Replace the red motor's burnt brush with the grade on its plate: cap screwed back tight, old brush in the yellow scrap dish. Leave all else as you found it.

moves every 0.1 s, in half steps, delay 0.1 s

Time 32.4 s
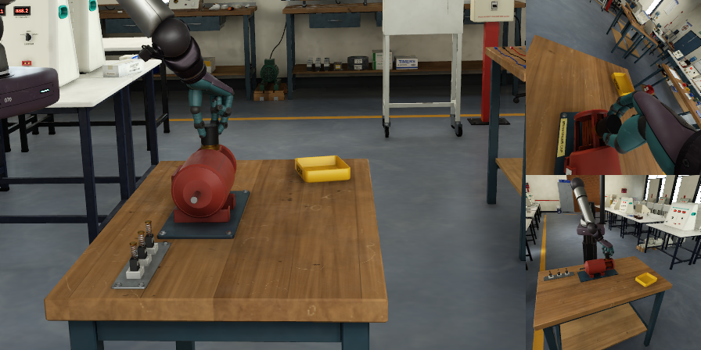C514 R471591709501600500554499584029t514523624i524567625m506567625r490543556l478542551e404471677

R494494498499348502500t502523493m500491496
R495494497499348502500t502522494i498491498m500491497
R495494497499348502500t502525492i498490497m500490496
R497494498499348502500t503531490i498486496m499487495e570566554
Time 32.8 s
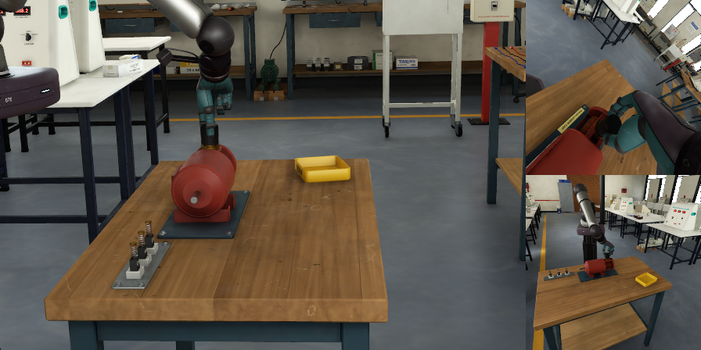C514 R471591709501600500477500597030t514523624i524568625m506568625r490543556l478542551e415481679

R497494498499348502500t504533488i498485495m499486494
R496492500499348502500t504535487i498484495m500485494
R496492500499348502500m500485494
R497492501499368502500i498484495
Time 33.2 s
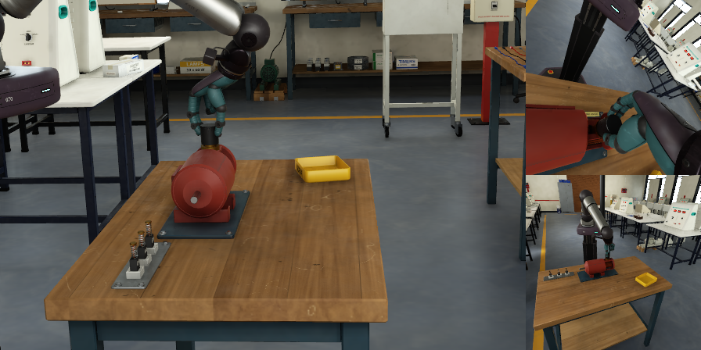C514 R471591708501600500414501551029t514523624i524567625m506567625r490543556l478542551e424489687

R497492501499410502500
Rt504533488i498485495m500486494
R497498501499480502500t504532489m500486495
hold
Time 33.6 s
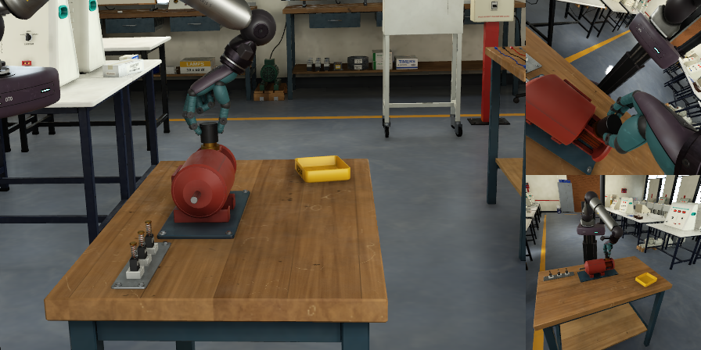C514 R471590708500600500400500497029t514524624i524567625m506568625r490543556l478542551e427491694

Rt503530490i498486496m500487495
hold
R497494498t502522494i498490498m500491497
R497482498t502520495i498491498
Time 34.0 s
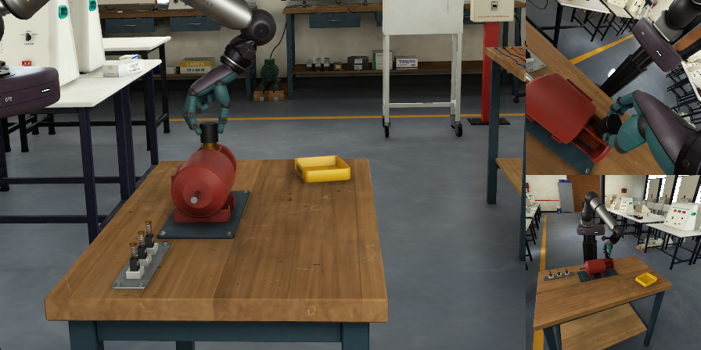C514 R471590709500600500400500494029t514524624i525567625m506568625r490543556l478542551e427491695

R497464498500502500500m500492497
R497444501500508500500i498490497
R499438513500528500500
R501446536501562498500t503523493i498488496m500489496
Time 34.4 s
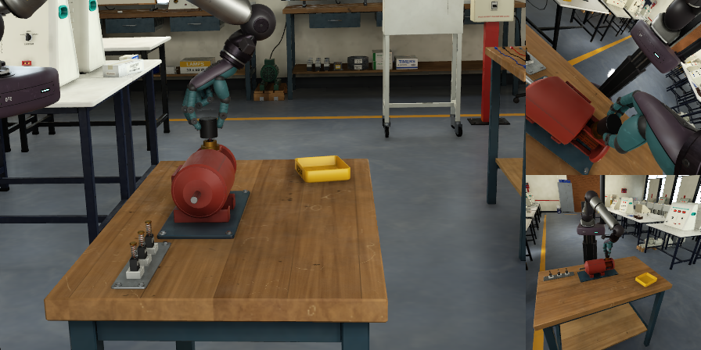C514 R471586708500600500400500494030t514523624i524568626m506568625r490543556l478542551e426489695

R502468559501594498500t503525493
R504496572500616500500t503527492i498487497m499488496e489490484
R504520572502628501500t504532489i497484495m499485494e487488480
R504534567502632501500t504536486i497482494m499483493
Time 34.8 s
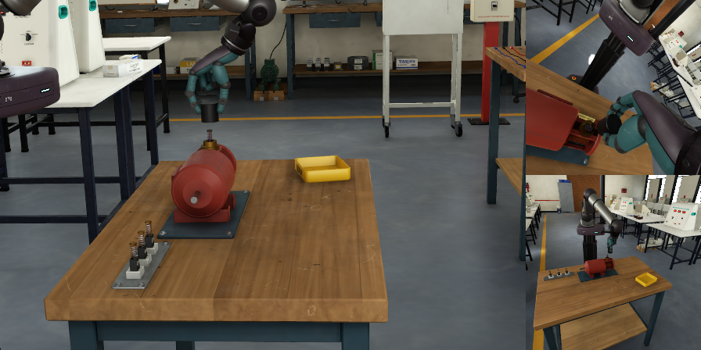C514 R471580716501600500406501533030t514524624i524568625m506568625r490543556l478542551e424486693

R503542562503634499500t505538484i497480493m500482492
R502544556501634498500t505537485
R501548550500634500500i497481494m500482493
R501550546500634500500t504534487i497482494m499483493e467462488
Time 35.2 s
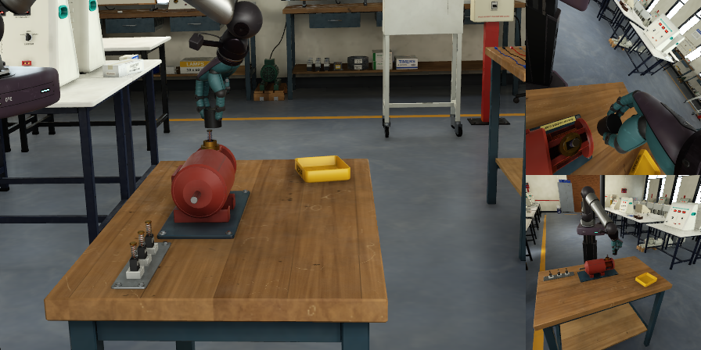C514 R472586726500600500449500586029t515524624i524568625m506568625r490543556l478542551e420482689

R501552543501634498500t503531489i497484495m499486495e471468493
R501554539501634498500t503528491i497485495m500487495e477476495
R501556536501632498500t503525492i497486496m500488496
R500558533500628500500t503524493i498487496
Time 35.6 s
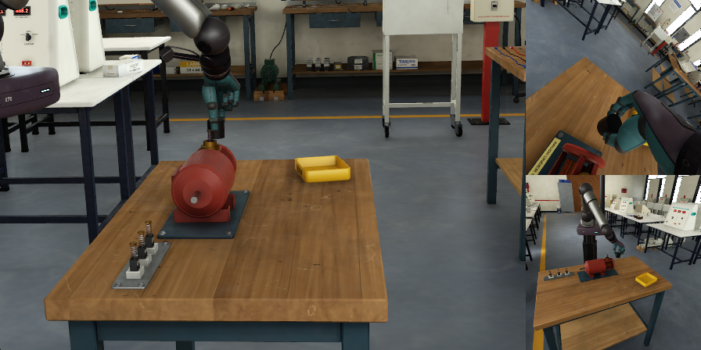C514 R473594734500600500517500599029t515524624i524568625m506568625r490543556l478542551e416477688

R496562528498624499500t502523493m500489496
R494566524497622501500t502524493e529590407
R493568522497622501500t502528491i498485496m500487495e545622412
R496572521498624499500t503531489i497483495m500485494
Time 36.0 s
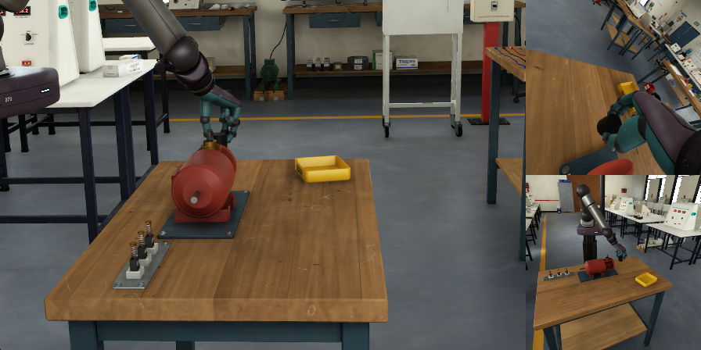C514 R474604739500600501574500567030t515524624i524568625m506568625r490543556l478542551e417482681

R497578519499622497500t503532489
R497582515499602497500
R496578509499574497500
R495562504499544497500
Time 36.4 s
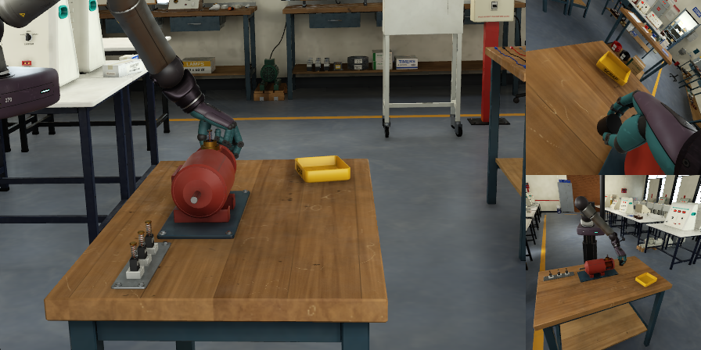C514 R474614742499600500599501517029t515524624i524568625m506568625r490543556l478542551e426502676

R496544500t503529490i498485495m499487495e522552514
R496526500t502522494i498488497m500490497e511532505
hold
Rm500489496
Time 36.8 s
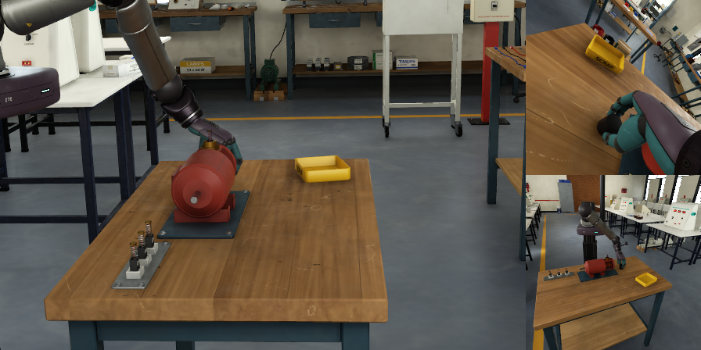C514 R474624743500600501600500491030t515524624i524568625m506568625r490543556l478542551e431511680

Rm500489496
hold
Rt502524493i498487496
Rt501519495i499490497m500492497
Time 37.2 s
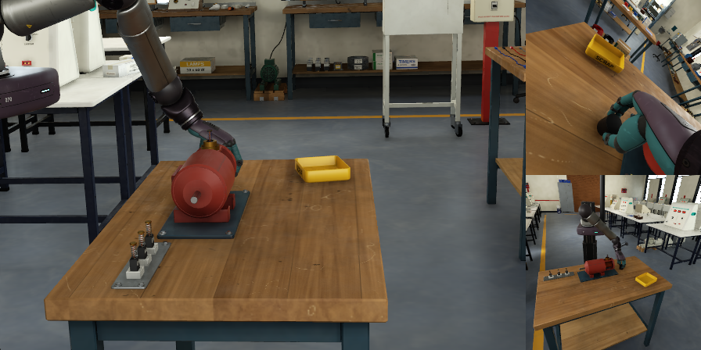C514 R474624743500600500600500491030t515524624i524568625m506568625r490543556l478542551e431512680

R497500498500498500500t500506499i499497499m500497499
R497500498500496500500t500499500i500501500m500501500
Rt500497500i500503500m500503500
R498496499500500500500t500495500i500505500m500505500
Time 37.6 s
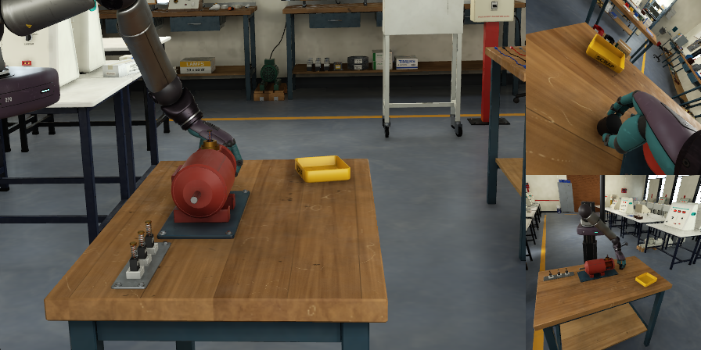C514 R474625743500600500600500492033t515522625i524569625m506569625r490543556l478542551e431512680

R498476499t500491500i500511500m500511500r500498504l500499504
R497452501i500509500m500509500r500499504l500499503
R497432501500502500500t501496500i500505500m500505500r500498507l501498506
R498426499l500499503e479442496
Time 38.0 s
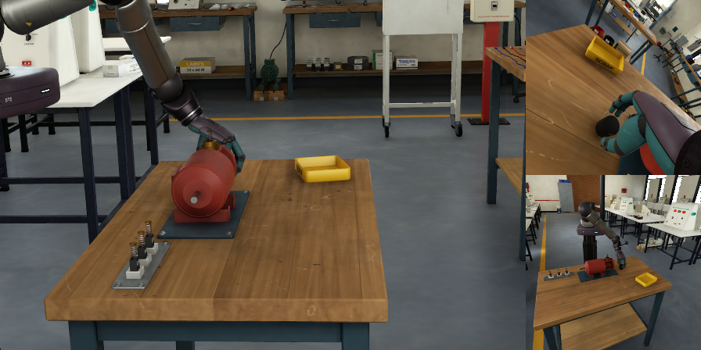C514 R474621743500600500600500492051t514513625i524579625m506579625r490541559l478541554e430510679

R498444499t500501500r500500504l500500503e483458494
R498466499t500501500r500500502l500500502e490478493
Rr500500502
hold
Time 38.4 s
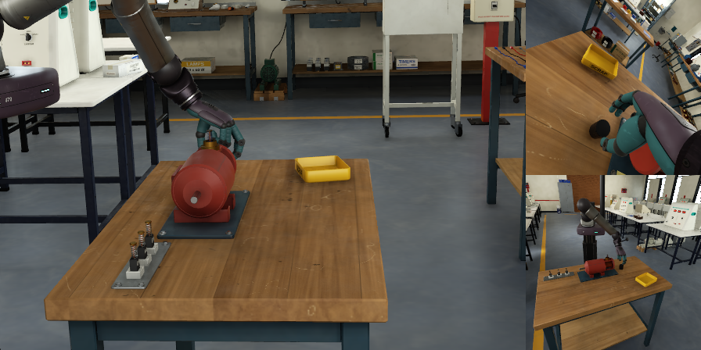C514 R474613743500600500600500491051t515514625i524580625m506580625r490541564l478540558e427503679

Rr500500501l501500501
Rr500500501
hold
Rt500497500i499504501m500495498
Rt500489501i497512502m499482489
Rt500480500i495520500m499470471
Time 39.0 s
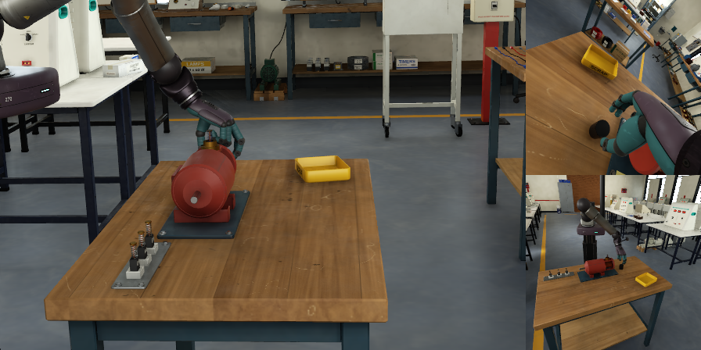C514 R474613743500600500600500491052t515513625i523582626m506576624r490540566l479539559e427502679

Rt500478498i494520497m500471458
Rt500484498i494513497m501485465
Rm501494479
Rm500499491
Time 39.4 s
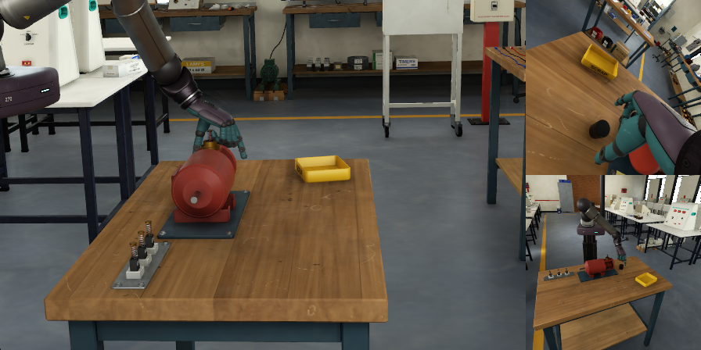C514 R474613743500600500600500491071t515489623i516605624m506545580r490540566l479540559e427502679

hold
R497494498t500509502i500495502
R497474491t500516502i500489502
R496450481i500489501
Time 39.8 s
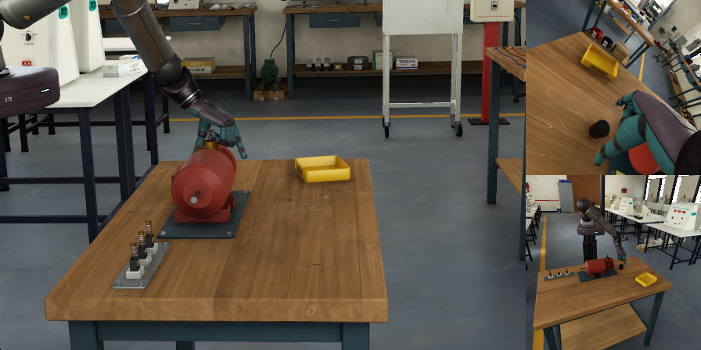C514 R474612743500600500600500491067t515492624i515602625m506544574r490540566l479540559e427502679

R496424459i500488500
R494410436i500490499e436418456
R490400412t500502498i500489500e413408444
R489396395t500507499i500488500e396404440
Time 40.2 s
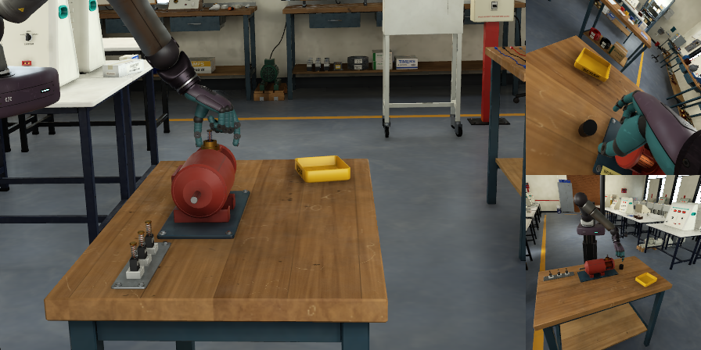C514 R474602737500600500600500491046t515504625i515587625m506544574r490540566l479540559e422494675

R487400384t500510499i500487500e384404444
R486408381t500511500i500488500e383412453
R487432387t500511500i500490500e397432460
R489460400t500510500i500495500e420458465
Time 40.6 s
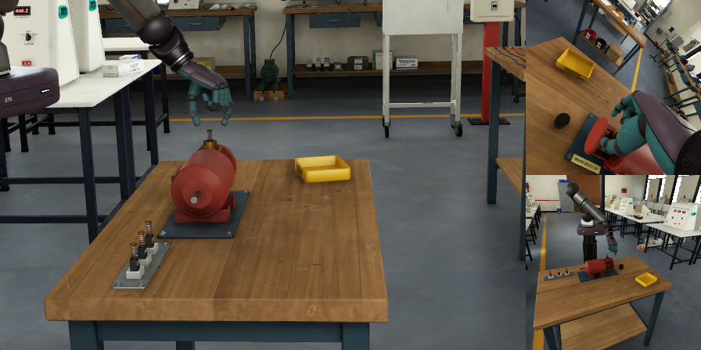C514 R472587720500600500600500491028t515515624i516572625m506544574r490540566l479540559e405479666

R491498430t500509500i500496500
R493526460t500503500i500494499
R496540483t501516496i502480494m500500498r500500498l500500499
R496540495t500504499i500496499m501500500r500499500l500499500
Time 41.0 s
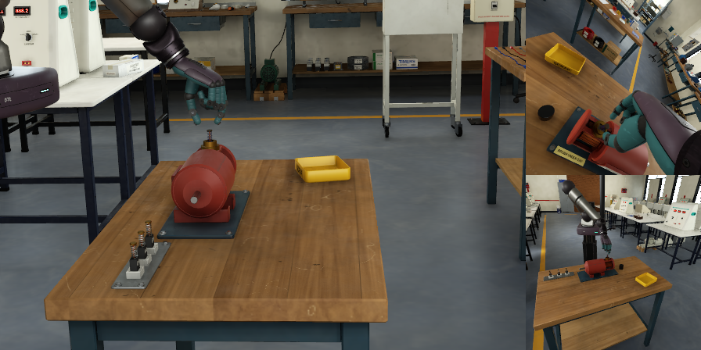C514 R471586709500600500600500491015t515524624i516565625m506544574r490540566l479540559e396475661

R497536501t501517496i502488496m500500498r500500498l500500499
R496532500t499495502i498513504m500500501r500500501l500500501
R496528500i498514504
Rt499491502i497517504
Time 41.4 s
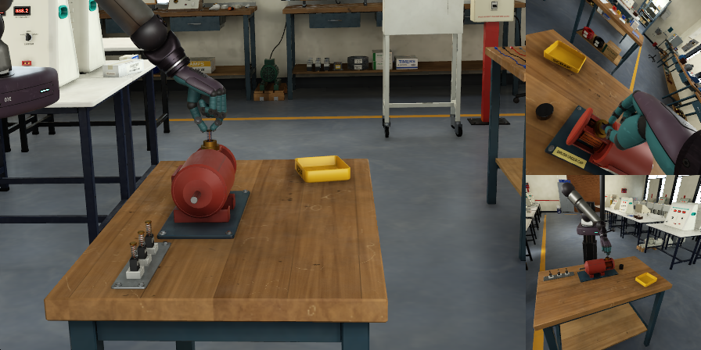C514 R471590709500600500600500492004t515533623i516560624m506544573r490540565l478539559e399479660

Ri499505501
Rt500499500i500499500
hold
hold
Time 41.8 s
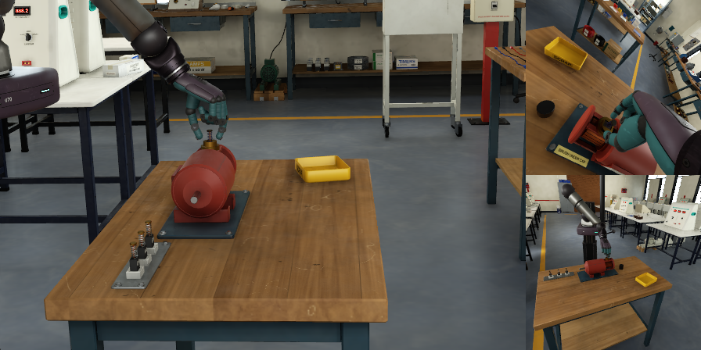C514 R471593709500600500600500491015t515527624i515569626m506544574r490540566l478539560e400481659

hold
R498498499t500505500i500493499
R499498497
Ri500494500
Rt500504500i500496500
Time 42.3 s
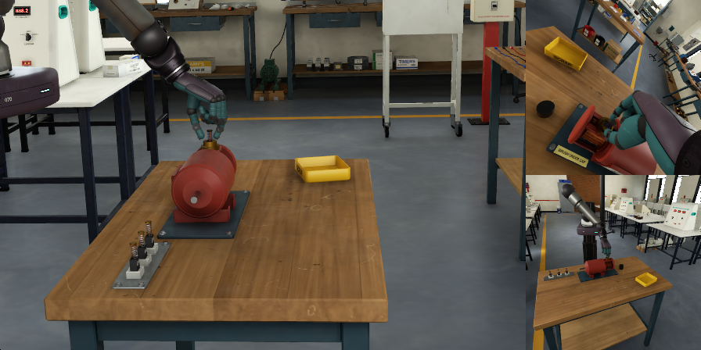C514 R471593708500600500600500491007t515531624i515562625m506544574r490540566l478539560e400481659

Ri500496500
Rt500504500i501494500
Rt500504500
Rt500504500i500500499
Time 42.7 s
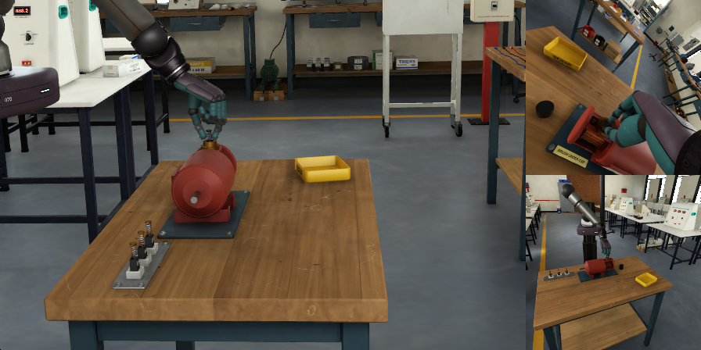C514 R471593708500600500600500491002t515534624i516559626m506544574r490540566l478539560e400481659

Rt500502499i500496498
R497498501t501506498i501491497m500500498r500500498l501500499
R498484499t501510496i502486496m500500497r500500497l501500497
R497470501m500500497e484478506
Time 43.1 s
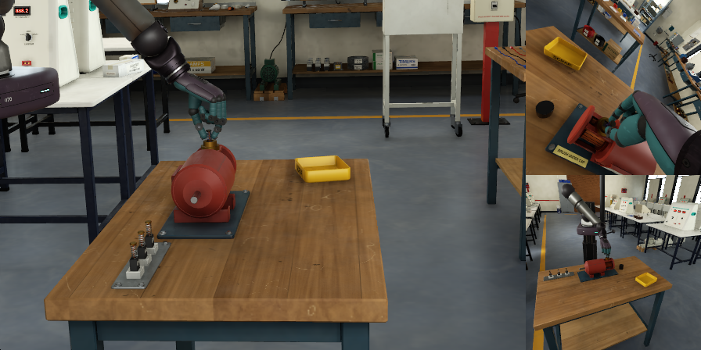C514 R471593708500600500600500491000t515535624i516557625m506544573r490540565l479539559e400481659

R497456501t501511497m500500497r500500497l501500497e475466513
R497448501t501509497i502491497m500500497r500500497l501501498e471462515
R506436506500498500500t501506498i501494498m500500497l501501498
R519430519500496500500t501505499i501495499m500500497r500500497l500500498
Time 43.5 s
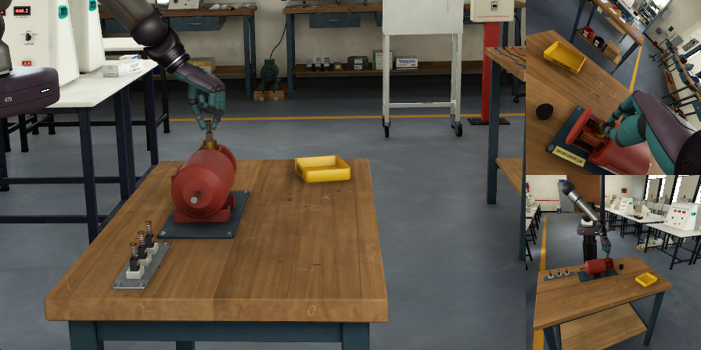C514 R471587708500600500600500491000t515535624i516556626m506544569r490540561l479540555e397477660

R552448548500492500500m500500497r500501498l500500498
R584478576500488500500
R610512599500482500500l500501500e602564537
R622536610500480500500e619588544
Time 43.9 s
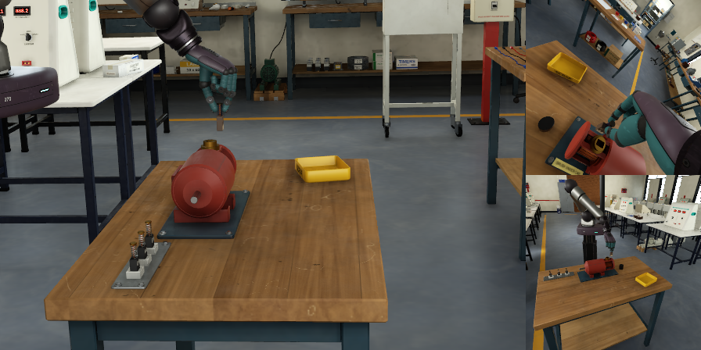C514 R480580716500600500600500496001t515535624i516557626m506544566r490541559l479540553e398473666

R624550614500478500500i501494498m500500501e622602550
R624558614501476498500t501507497i501493497e617608562
R623564613499476497500t501508497i501492497m500500499r500501499l500500499e609616571
R621568611499476497500t501510497i501491497m500501497r500501498l500501498
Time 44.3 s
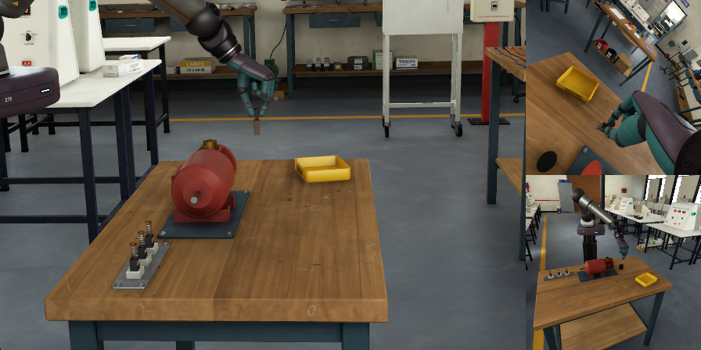C514 R499587733499600500600501508000t515535624i516556626m506544567r490541559l478541554e416487673

R621570611499476497500t501510497i502490496m500500497
R620572609501476498500t501511497i502489496m500500498r500501498
R615570603501480498500m500500499l500500499
R606566594501482498500
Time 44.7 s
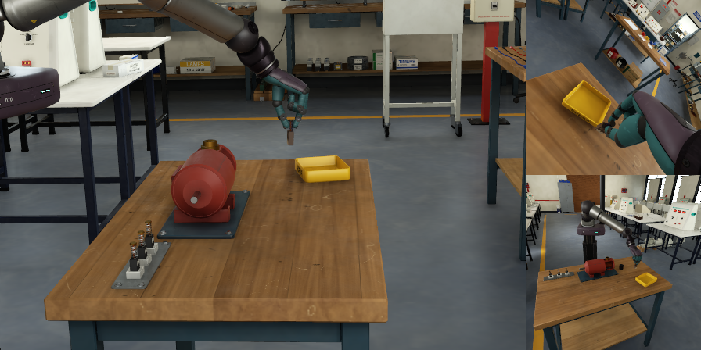C514 R519598750499600500598501521000t515535624i517556625m506544564r490542557l478542552e431506685

R586556577499488497500
R565544558499490497500
R539528535
hold
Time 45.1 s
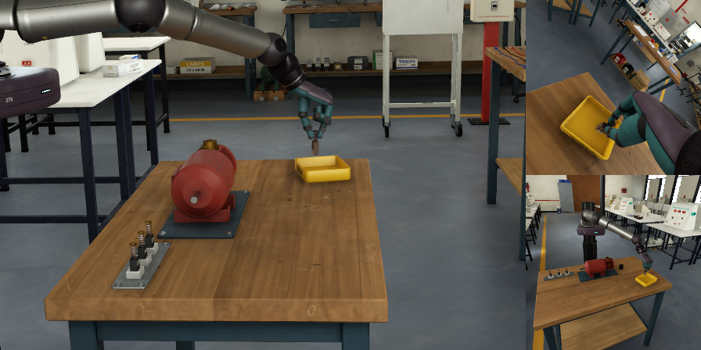C514 R532606762499600500596501528000t515536624i517556626m506545563r490543556l478542551e438525701

Rt501509497i501491497m500500499r499501499
R500500500t500506498i500494498r499500500
Rt500504499i500495499m500500501r500500501l501500501
Rm500499503r500499502l501499502
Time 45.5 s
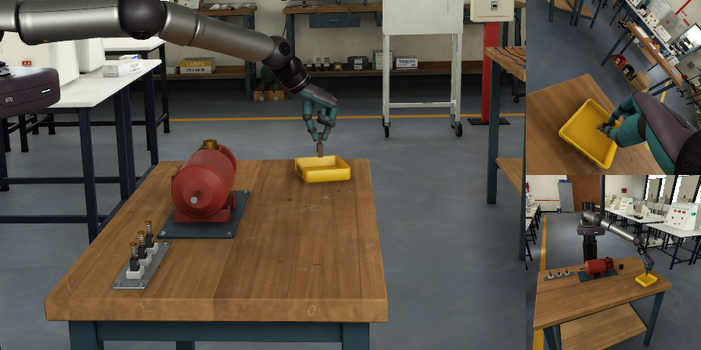C514 R534608763500600500596500528000t515535624i516556626m506545563r490543556l478542551e439529704

Rr500499502
Rm500500502r500499502
hold
hold
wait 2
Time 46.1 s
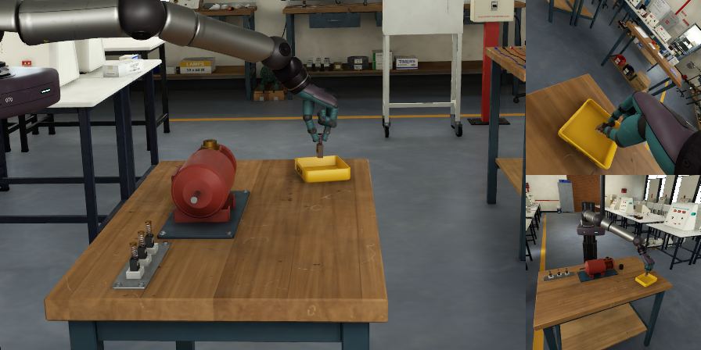C514 R534608763500600500596500528001t515535624i516556626m506544566r490542559l479541553e439529704

R497496498
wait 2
R496514500
R496532500
R496548500
R496550500
R496544500
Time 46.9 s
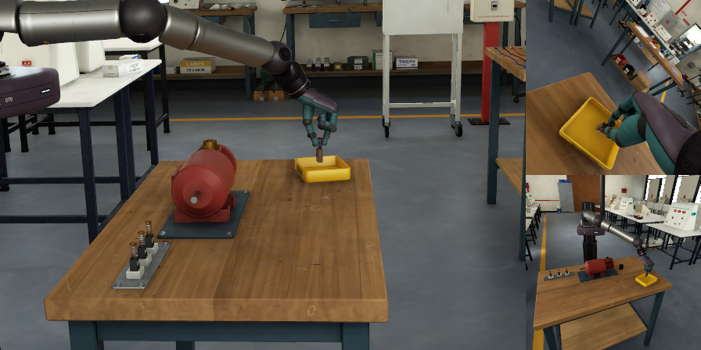C514 R534612763500600500596500528001t515535624i516556626m506544566r490542559l479541553e439531705

R496534500
hold
hold
hold
